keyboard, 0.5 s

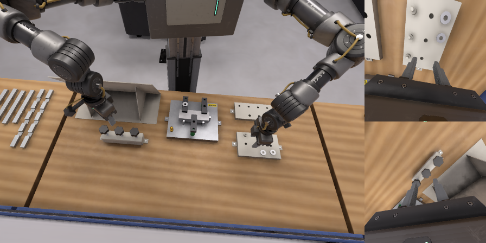R -262 631 353, 0 100 0, -78 0 62, 40. L 350 774 332, -1 100 0, -7 0 -100, 42. Base. Camera 857, 3 88 48, 100 -3 0

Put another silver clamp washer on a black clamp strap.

L> d47 f29 s28
